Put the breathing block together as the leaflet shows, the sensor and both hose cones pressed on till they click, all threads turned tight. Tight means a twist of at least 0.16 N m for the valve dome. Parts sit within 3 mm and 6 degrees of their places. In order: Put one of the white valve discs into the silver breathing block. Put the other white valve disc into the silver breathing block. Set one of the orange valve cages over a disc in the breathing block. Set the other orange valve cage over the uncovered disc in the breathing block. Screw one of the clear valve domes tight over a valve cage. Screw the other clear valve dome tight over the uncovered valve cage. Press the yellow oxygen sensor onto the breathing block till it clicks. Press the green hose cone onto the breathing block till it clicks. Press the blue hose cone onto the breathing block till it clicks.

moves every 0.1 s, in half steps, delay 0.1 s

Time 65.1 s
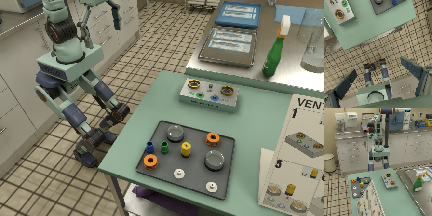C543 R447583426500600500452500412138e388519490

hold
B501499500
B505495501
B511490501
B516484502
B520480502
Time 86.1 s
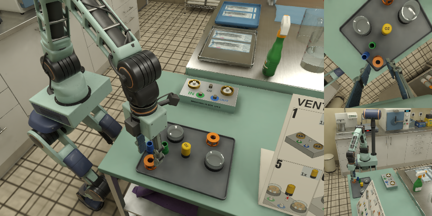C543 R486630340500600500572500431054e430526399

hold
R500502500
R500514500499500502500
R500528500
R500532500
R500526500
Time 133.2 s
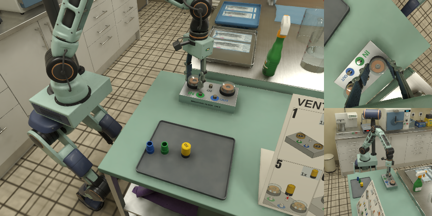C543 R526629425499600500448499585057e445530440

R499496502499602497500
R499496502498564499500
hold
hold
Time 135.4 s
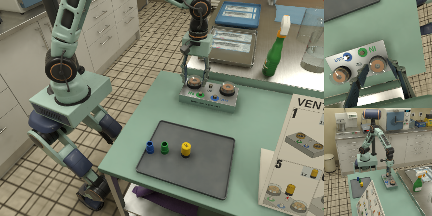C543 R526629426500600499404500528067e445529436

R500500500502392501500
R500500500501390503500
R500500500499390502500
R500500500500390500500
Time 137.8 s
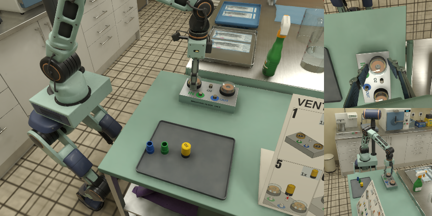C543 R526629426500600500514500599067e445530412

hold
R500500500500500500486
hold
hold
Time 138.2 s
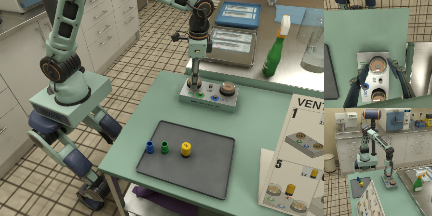C543 R526629426500600500511500599064e445530412

hold
hold
hold
R500500500500546500500
R500500500500594500500
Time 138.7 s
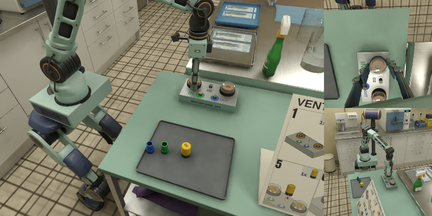C543 R526629425500600500512500599057e445530412

R500500500500610500500e498494528
R500500500500610500500
R500500500500610500500
R500500500500610500500
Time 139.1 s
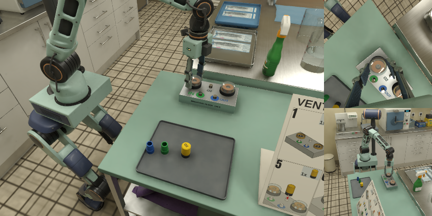C543 R526629426500600500577500564057e445529417

R498500499500610500500
R498500499500610500500
R498500499500612500500
R498500499500610500500
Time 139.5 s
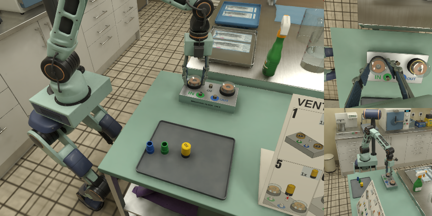C543 R527629426500600500599500487057e445529421

R496500498500612500500
R496500498498610499500
R496500500498610499500
R496500500500610500500
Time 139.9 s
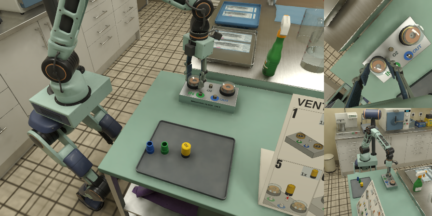C543 R527629426500600500557500417057e445528424

R496500500500610500500
R496500500500608500500
R495500502500610500500
R496500503500610500500
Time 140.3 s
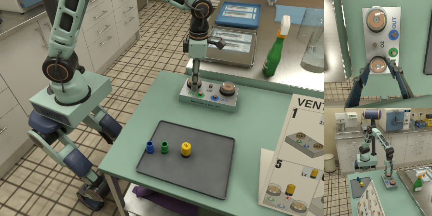C543 R527629425501600500477500403057e444528428

R496500503502610501500
R496498503502610501500
R496498503502610501500
R496498503502610501500
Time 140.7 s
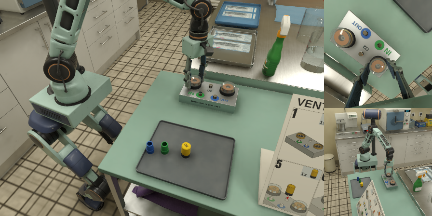C543 R527629425500600499412500452057e445529432

R498498504501610498500e499504526
R498498504501608498500
R498498504501608498500
R498498504501610498500
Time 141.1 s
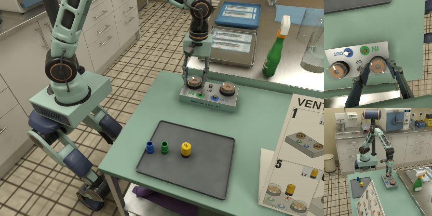C543 R527629425499600500405500532057e445530436

R498498504501610498500
R499498502499606497500
R501498503499590497500
R501498503498572499500
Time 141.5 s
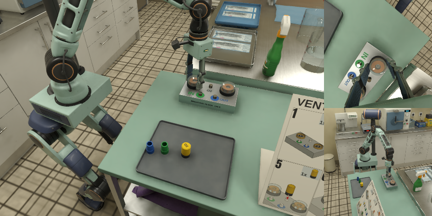C543 R526629425500600500459499591057e445531441

R501498503498554499500
R501498503498542499500
R499496502500524500500
hold
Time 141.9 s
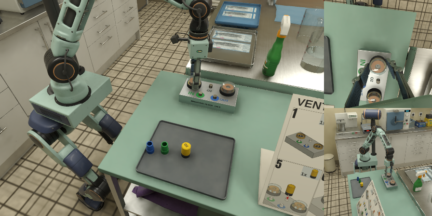C543 R526629425500600500502500600057e446531444

hold
R499498502500502500514
hold
R500498500500500500500
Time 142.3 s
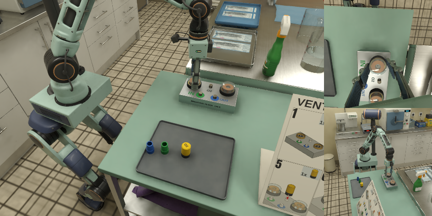C543 R526629426500600500505500600059e445531444

hold
hold
hold
R498486499
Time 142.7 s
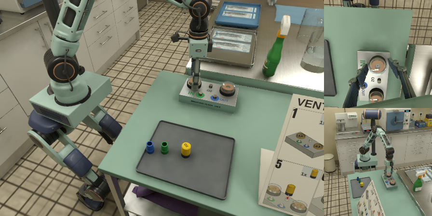C543 R527629426500600500505500600071e445531444

R498470499
R500446496500492500500
R503430486500484500500
R505420458500472500500
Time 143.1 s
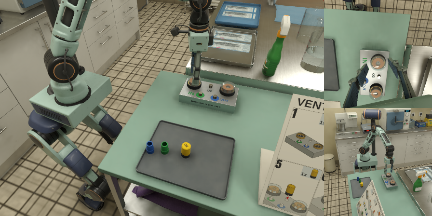C543 R526620425500600500501500600071e444530443

R507422430500462500472
R510442407500458500500
R507464390499456502500
R502484381499456502500
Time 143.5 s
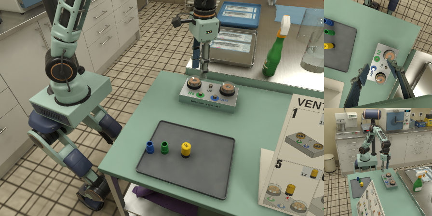C543 R528606409501600500473500596057e443529436

R496496380499456502500
R486508382500456500500
R480516386500456500500
R473524387500456500500
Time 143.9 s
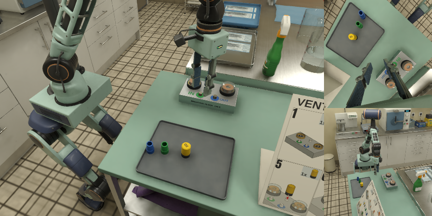C543 R526606383500600501443499582043e449531425

R467532390498456499500
R459542396497456501500
R458548404497456501500e507508463
R465552421500462500500e509510469
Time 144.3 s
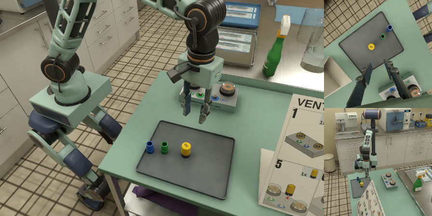C543 R518613360500600500419500559043e450532415

R472550444500470500500
R484540470498480499500
R493528488498488499500
R499514497
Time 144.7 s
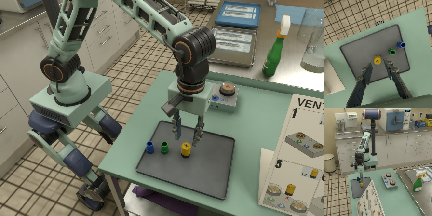C543 R513623349500600500409500542043e451534409

R500506500499498502500
R500500500
hold
R500502500
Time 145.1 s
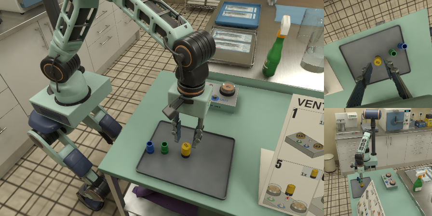C543 R513624349500600500409500540043e452535409

R500516500
R502530501
R502536501
R499534502
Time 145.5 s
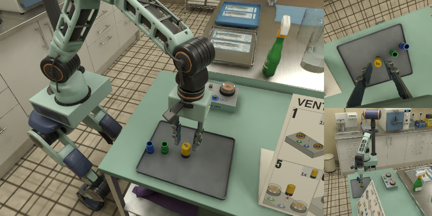C543 R513629349499600500409499540043e453535409

R498530499
R499522497
R500514500
hold
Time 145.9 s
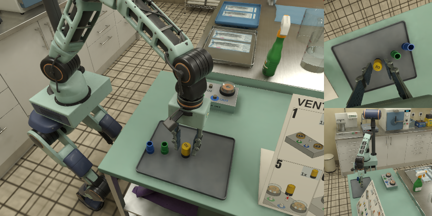C543 R513634349499600500409499541043e454537408

hold
R500498500501500498460
R500498500501500498460
R499500497500500500460
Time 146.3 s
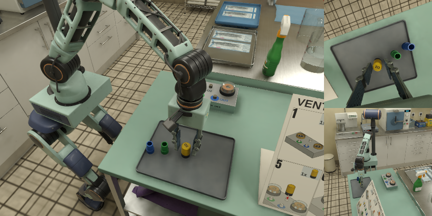C543 R513635349500600500409500541041e454536408

R500500500500500500463
R500500500
hold
hold
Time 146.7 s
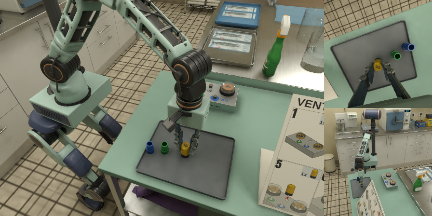C543 R513635349500600500409500541027e454536408

hold
R502488501500498500500
R504474506500494500500
R511462528500486500500
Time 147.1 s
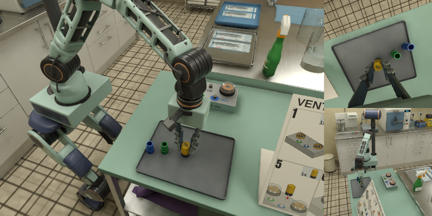C543 R513633349500600500408500540026e454536408

R519456552499478502500
R530458575499470502500
R538464592500464500500
R541470600500462500500
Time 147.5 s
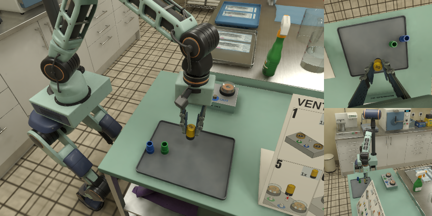C543 R518624362500600500402500522026e451533412

R541476602500462500500
R541482602502464501500
R542486607502462501500
R543488608502462501500
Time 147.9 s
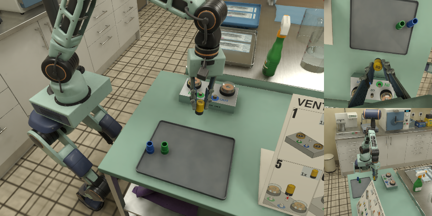C543 R527619384500600500400500493026e449531419

R542492605500464500500
R541498602501462498500
R541500602501462498500
R535502588502470501500
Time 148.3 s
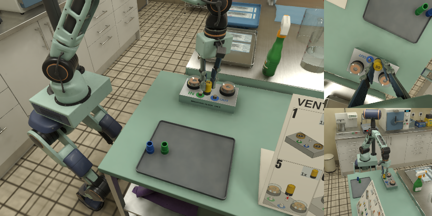C543 R537618407500600499406500465026e452533426

R528504571502476501500
R519504547501482498500
R512504530501488498500
R506504514
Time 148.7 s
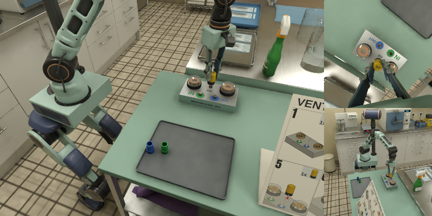C543 R542618421500600499414500449026e456536430

hold
hold
hold
hold
R498504499
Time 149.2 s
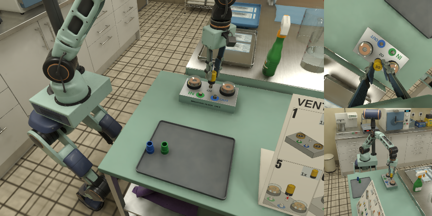C543 R543619422500600500414500448026e457537430

R497510501
R499512502
R500512500
R500510500
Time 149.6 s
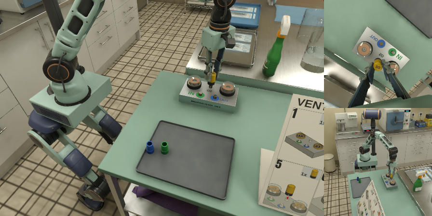C543 R543620422500600500414500448026e457537430

R500510500
R500512500
R500512500
R500512500
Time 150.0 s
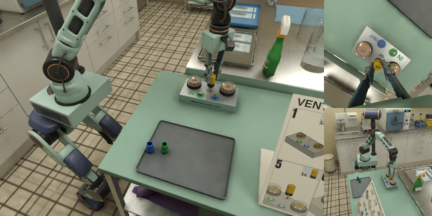C543 R543623422500600500414500448026e457537430

R500512500
R500512500
R500512500
R500518500
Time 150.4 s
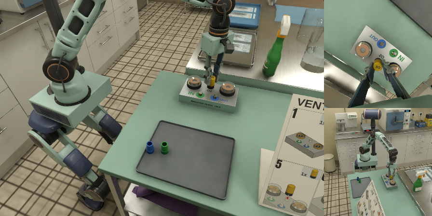C543 R543625422500600500414500448026e457537430

R500522500
R500526500
R500532500
R500536500
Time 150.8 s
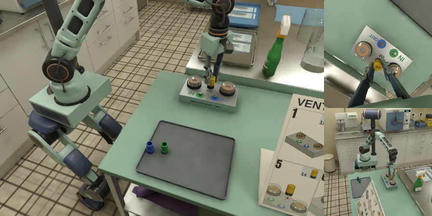C543 R543625422501600500414501448026e457537430

R500538500
hold
hold
R500524500
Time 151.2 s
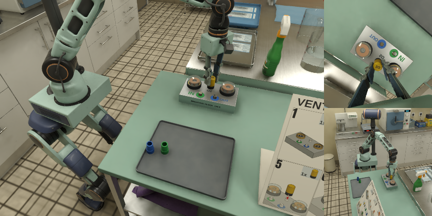C543 R543625422501600500414501448026e457537430

R500512500
R500504500
R500498500
R500496500
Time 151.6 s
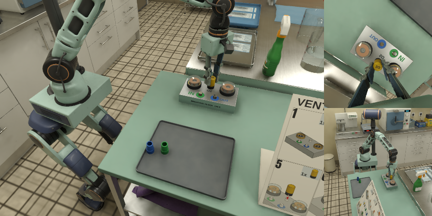C543 R543625422501600500414501448026e457537430

hold
hold
R500498500499500502514
R500500500
hold
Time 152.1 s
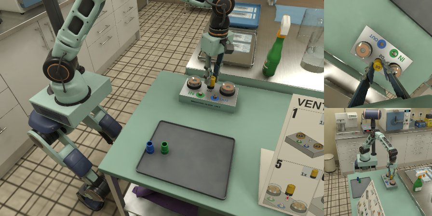C543 R543625422501600500414501448030e457537430

hold
hold
hold
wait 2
R499486502
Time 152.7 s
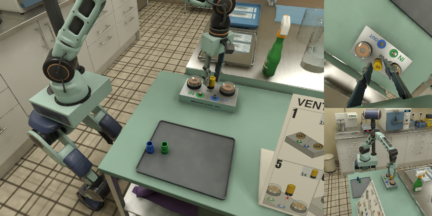C543 R543625422500600500414500448041e457537430

R498468499
R496446494500496500500
R490430484500494500500
R474424461502492501500
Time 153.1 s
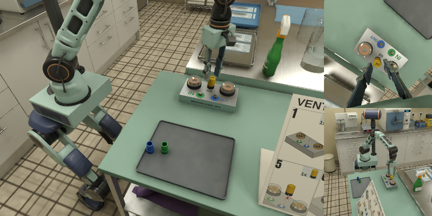C543 R542616421500600500415500447041e456536430

R456428434500490500497
R443450412500488500500
R437474405499486502500
R436496398499488502500
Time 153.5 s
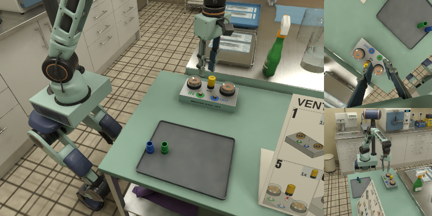C543 R532603406501600500420501440038e447530425

R436510398499488502500
R434522399499488502500
R436532402499488502500
R439542406500488500500e484494483
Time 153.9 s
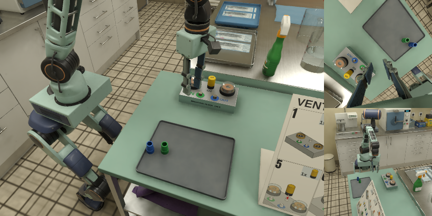C543 R517606384500600500426500433038e438525418

R441550407500488500500
R440556409499486502500
R443556412499488502500
R452554425499490502500
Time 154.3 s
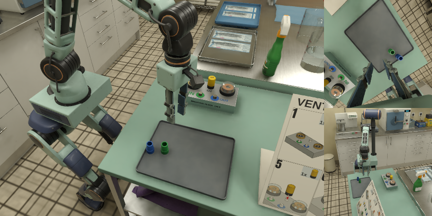C543 R504617364500600501433500426038e435525414

R464546442498492499500
R476534462498494499500
R484520479497496501500
R494510490
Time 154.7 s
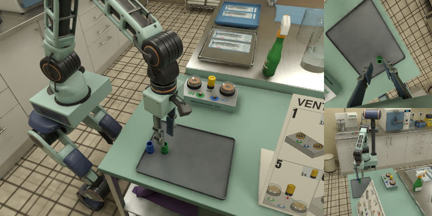C543 R497626353500600501437501422038e436526409

hold
R500500500500500500500
hold
R500502500
R500514500
R500528500
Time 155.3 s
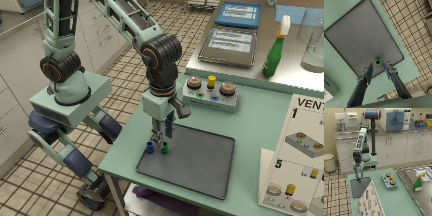C543 R496627353500600500438500422038e437526408

R500532500
R500530500
R500526500
R500520500
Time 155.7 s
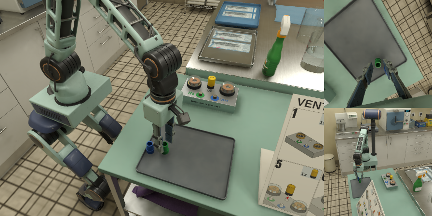C543 R496633353500600500438500422038e439527407

R500512500
hold
hold
R500498500500500500463
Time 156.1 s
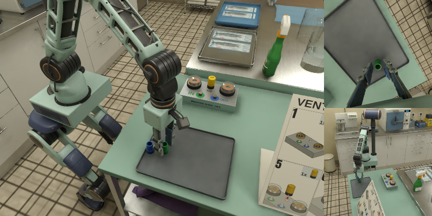C543 R496636353500600500438500422038e440528407

hold
R500500500
hold
hold
